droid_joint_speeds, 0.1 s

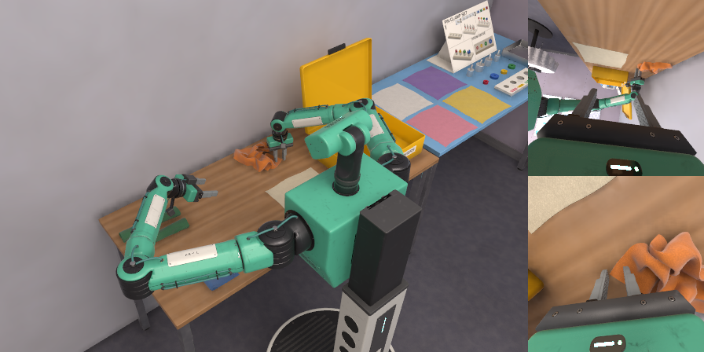R joints 85 35 -106 71 92 -71 56, 705 -275 14, 0 -1 -100, 34 94 -1, 28. L joints 87 71 -90 112 142 -53 -69, 518 212 254, 1 -87 -49, 100 1 1, 70. Torso joints 620. Base. Camera -674 847 1519, 59 -44 -67, -61 -79 -1

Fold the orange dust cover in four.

[0.00, 0.00, 0.01, -0.01, -0.01, 0.02, -0.08, 0.79, 0.00, 0.00, 0.00, 0.00, 0.00, 0.00, 0.00, 0.37, -0.001, 0.000, 0.000, 0.00]
